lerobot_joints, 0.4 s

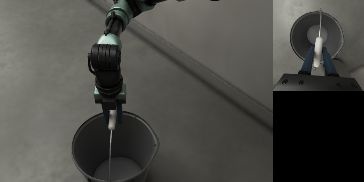R joints -12 64 -102 125 62 -99 -3, 117 293 376, 5 -5 -100, -62 -78 1, 25. Torso joints 124. Camera -311 536 974, 57 -43 -70, -61 -79 0
{"j1.pos": -12.4, "j2.pos": 63.8, "j3.pos": -102.5, "j4.pos": 124.6, "j5.pos": 61.8, "j6.pos": -99.0, "j7.pos": -3.0, "grip.pos": 31, "t1.pos": 123.8}

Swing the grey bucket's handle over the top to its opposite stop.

{"j1.pos": -19.9, "j2.pos": 66.5, "j3.pos": -117.4, "j4.pos": 135.5, "j5.pos": 49.7, "j6.pos": -100.0, "j7.pos": 20.0, "grip.pos": 53, "t1.pos": 123.9}
